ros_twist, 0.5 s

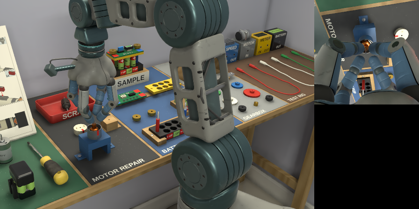R 583 64 117, 0 0 -100, 53 -85 0, 18, tips 0 -19 157, 19 0 157, 0 19 158, -18 0 158. Base. Camera -145 540 639, 63 -60 -49, -67 -74 5

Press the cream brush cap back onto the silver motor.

twist: {linear: {x: 0.161, y: -0.031, z: -0.045}, angular: {x: 0.00, y: 0.00, z: 0.00}}
gripper: {position: 0.048}
thumb: {thumb_x: 0.000, thumb_y: -0.007, thumb_z: 0.000}
index: {index_x: 0.005, index_y: 0.000, index_z: 0.000}
middle: {middle_x: 0.000, middle_y: 0.004, middle_z: 0.001}
ring: {ring_x: -0.007, ring_y: 0.000, ring_z: 0.000}
cmd_vel: {linear: {x: 0.000, y: 0.000}, angular: {z: 0.000}}
